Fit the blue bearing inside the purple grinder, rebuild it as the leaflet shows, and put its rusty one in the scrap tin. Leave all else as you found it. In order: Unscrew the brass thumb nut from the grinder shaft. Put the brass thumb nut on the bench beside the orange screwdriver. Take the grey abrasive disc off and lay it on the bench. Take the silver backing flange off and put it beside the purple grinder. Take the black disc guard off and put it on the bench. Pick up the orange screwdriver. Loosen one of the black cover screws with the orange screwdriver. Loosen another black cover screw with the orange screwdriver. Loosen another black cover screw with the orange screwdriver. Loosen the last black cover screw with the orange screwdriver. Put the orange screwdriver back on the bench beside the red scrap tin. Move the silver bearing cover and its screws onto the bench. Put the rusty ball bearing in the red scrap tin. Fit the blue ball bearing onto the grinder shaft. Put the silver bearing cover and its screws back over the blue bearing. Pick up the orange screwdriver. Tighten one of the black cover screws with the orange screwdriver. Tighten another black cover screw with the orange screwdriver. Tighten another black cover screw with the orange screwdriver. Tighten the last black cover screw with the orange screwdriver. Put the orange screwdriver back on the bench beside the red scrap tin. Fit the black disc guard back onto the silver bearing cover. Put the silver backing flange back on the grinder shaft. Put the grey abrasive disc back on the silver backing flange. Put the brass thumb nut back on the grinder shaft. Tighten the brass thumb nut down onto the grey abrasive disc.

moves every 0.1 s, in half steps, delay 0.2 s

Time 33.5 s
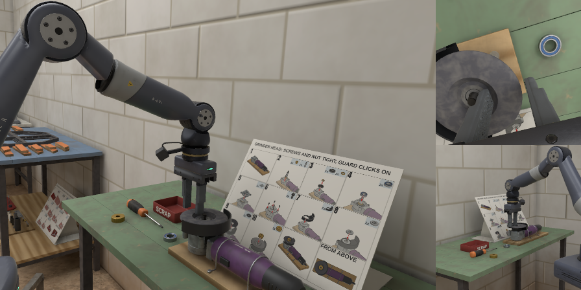C510 R489578445500600500432500573040e427482403

R498498498500500500460
hold
hold
hold
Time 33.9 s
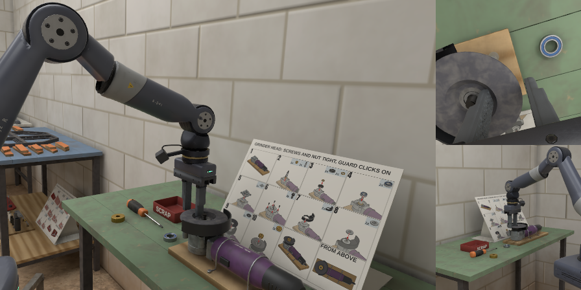C510 R489579445500600500432500573031e427482403

hold
hold
R500486498
R500472498
R501456496
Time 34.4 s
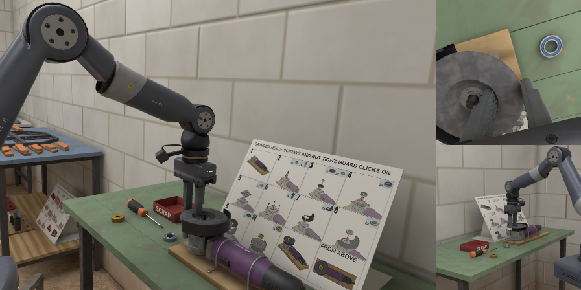C510 R489578445500600500432500573030e427482403

R504444491
R516436472
R530432452
R542444433
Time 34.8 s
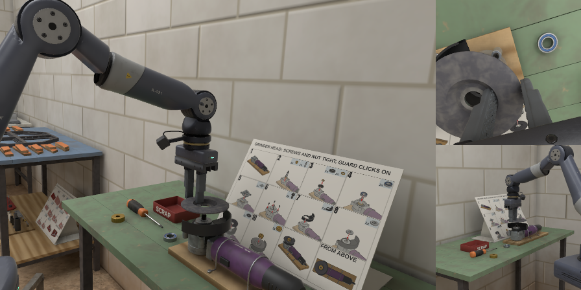C510 R490567442500600500432500573030e424479399

R551460419
R558474411
R559486409
R559496409
